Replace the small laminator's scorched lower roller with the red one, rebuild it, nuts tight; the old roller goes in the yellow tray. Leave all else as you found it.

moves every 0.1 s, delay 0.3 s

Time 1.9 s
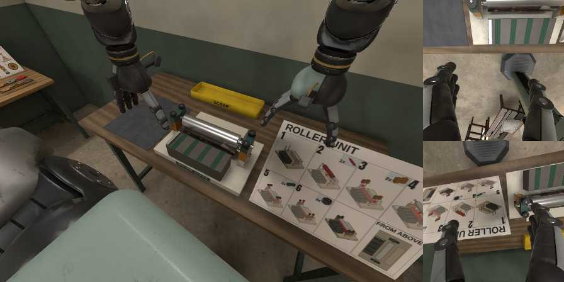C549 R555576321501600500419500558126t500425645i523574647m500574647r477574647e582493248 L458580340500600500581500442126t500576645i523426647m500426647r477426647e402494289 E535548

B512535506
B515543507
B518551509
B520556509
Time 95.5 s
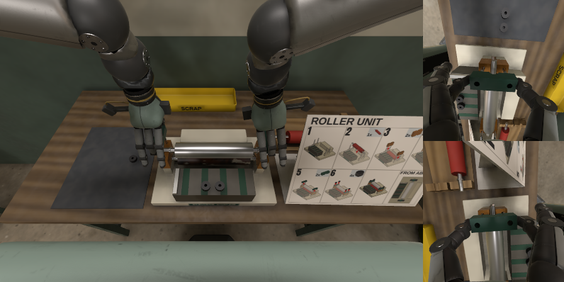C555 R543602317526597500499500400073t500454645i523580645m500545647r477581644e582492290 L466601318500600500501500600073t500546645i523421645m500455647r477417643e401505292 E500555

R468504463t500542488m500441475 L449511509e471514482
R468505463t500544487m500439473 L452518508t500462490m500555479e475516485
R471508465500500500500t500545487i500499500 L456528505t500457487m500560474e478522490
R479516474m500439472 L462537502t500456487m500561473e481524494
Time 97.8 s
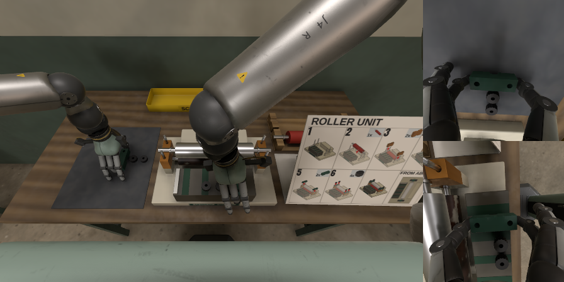C555 R520622293526597500499500400077t500452645i523577645m500546647r477578645e558502302 L421644326500600500501500600077t500548645i523422645m500453647r477422645e373540280 E500555

Rt500497500 L501499499t500503500
R501499499m500502500 Lt500503500m500497500
Rt500497500i500510495m500503500r500509495 L501498499t500503500m500499500
Rt500497500i500517491m500504500r500514492 Lt500508500i500475484m500495500r500475484
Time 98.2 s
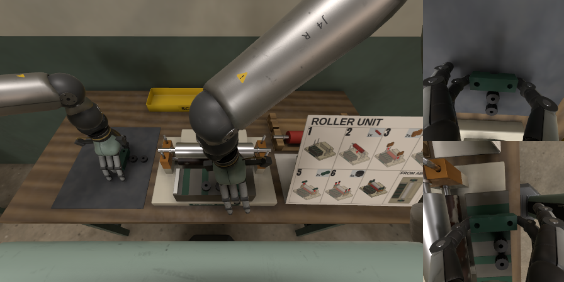C555 R520623292526597500499500400079t500451645i523577645m500548647r477578645e558502302 L421644326500600500501500600079t500549645i523422645m500453647r477422645e373540280 E500555

R501499499i500517491r500516491 Lt500506500m500496500
R501496499i500515490r500515490 L501491499
R501492499i500510492r500512491 L502476499
R501485499 L506463499t500502500
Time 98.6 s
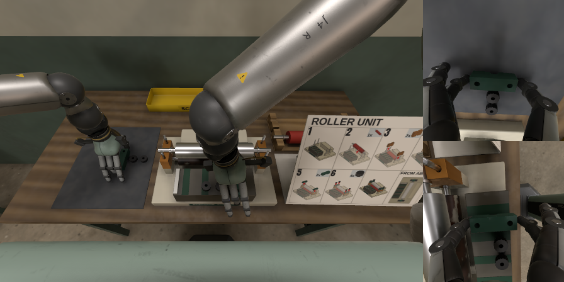C555 R520622292526597500499500400086t500447645i523589640m500551647r477587640e558502302 L421643326500600500501500600087t500554645i523411639m500449647r477410639e373540280 E500555

R500477500t500500499i500504496r500505496e508484487 L513457500
R498471504500500502500 L520454500t500498500e512474506
R495468508500500503500 L524453500t500497500m500505500e516465507
R492472516500500505500 L526454500t500490500i500504504m500515500r500502502e518465507
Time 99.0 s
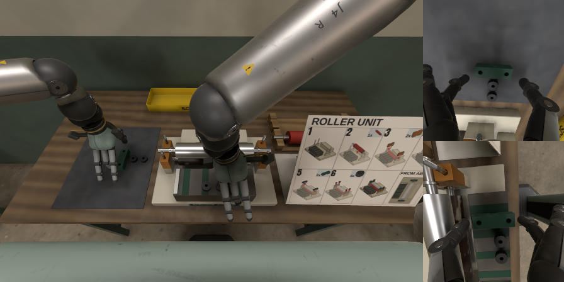C555 R520618293526597500499500400089t500446646i523600631m500552646r477601631e559500300 L423632326500600500501500600093t500558646i523398629m500447647r477398629e372537278 E500555

R487480524500500507500 L525455500t500498500i500499500m500501500r500500499e519464504
R482487531500500509500 L522460500m500495500e518468502
R481494534500500510500 L517469499t500502499e515476501
R481498533501500510500 L511479499r500496496e511484501
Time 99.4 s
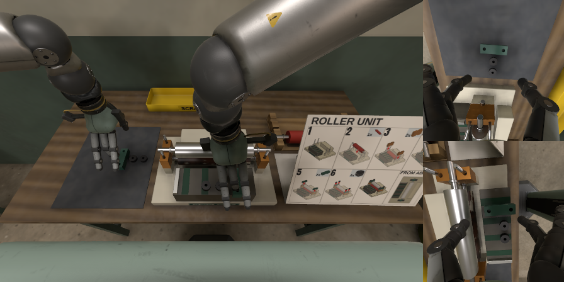C555 R517605299520598500499500400089t500446645i523602629m500552646r477602629e566493294 L433612326500600500501500600081t500553646i523399630m500455647r477398630e377524280 E500555

R484500528501500509500 Lr500496496e506492501
R488500521501500507500 L502498499r500496496
R493501512500500505500
R497500505
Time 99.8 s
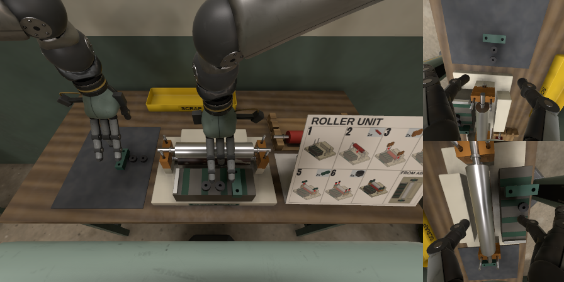C555 R508603313506600500499500400089t500446645i523602629m500552646r477602629e569495295 L439600326500600500501500600089t500554645i523399630m500448647r477401632e383513280 E500555

R500499501501500501500
Lr500496496
hold
hold
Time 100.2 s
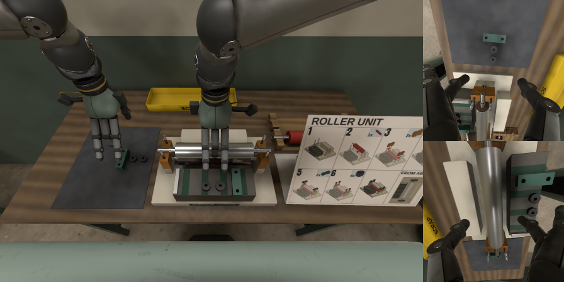C555 R505603318500600500499500400089t500446645i523602629m500552646r477602629e571497297 L439601325500600500501500600089t500554645i523399630m500447647r477401633e384512279 E500555

Lr500496496
hold
R502500499 L502498499
Lr500496496
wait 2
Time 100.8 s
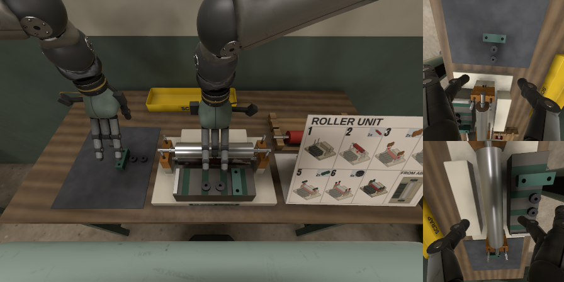C555 R505603318500600501499501400089t500446645i523602629m500552646r477602629e571497297 L439601326500600500501500600089t500554645i523399630m500447647r477402633e384512280 E500555

R501499499
Lr500494494
hold
Lr500496496
L501499499r500496496
hold
Rm500501500 Lr500496496
Rt500496501i500496503m500504501r500496503
Rt500489502i500488510m500511502r500487510
Rt500486502i500478515m500517501r500478514
Rt500483499i500476514m500516499r500477513 Lr500496496
